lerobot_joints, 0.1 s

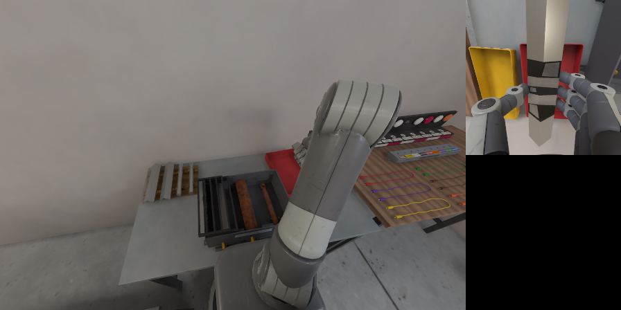R joints 31 24 -8 100 -16 64 -147, 487 -345 182, 0 -5 -100, -2 100 -5, 50, tips 0 -39 175, 30 35 178, 0 35 178, -30 35 178. Torso joints 742. Base. Camera 19 143 789, 68 -12 -72, -18 -98 0
{"j1.pos": 31.5, "j2.pos": 23.6, "j3.pos": -7.8, "j4.pos": 100.2, "j5.pos": -16.3, "j6.pos": 63.7, "j7.pos": -147.3, "grip.pos": 33, "thumb_x.pos": 0.0, "thumb_y.pos": -38.7, "thumb_z.pos": 175.0, "index_x.pos": 30.3, "index_y.pos": 34.6, "index_z.pos": 177.9, "middle_x.pos": 0.0, "middle_y.pos": 34.6, "middle_z.pos": 177.8, "ring_x.pos": -30.3, "ring_y.pos": 34.6, "ring_z.pos": 177.8, "t1.pos": 742.2, "forward.pos": 0.0, "left.pos": 0.0, "turn_left.pos": 0.0}

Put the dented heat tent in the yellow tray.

{"j1.pos": 33.2, "j2.pos": 26.4, "j3.pos": -7.9, "j4.pos": 94.9, "j5.pos": -16.9, "j6.pos": 66.9, "j7.pos": -150.1, "grip.pos": 23, "thumb_x.pos": 0.0, "thumb_y.pos": -9.8, "thumb_z.pos": 166.1, "index_x.pos": 30.3, "index_y.pos": 19.2, "index_z.pos": 174.2, "middle_x.pos": 0.0, "middle_y.pos": 17.6, "middle_z.pos": 173.7, "ring_x.pos": -30.3, "ring_y.pos": 17.7, "ring_z.pos": 173.7, "t1.pos": 742.2, "forward.pos": 0.2, "left.pos": 0.0, "turn_left.pos": 0.0}
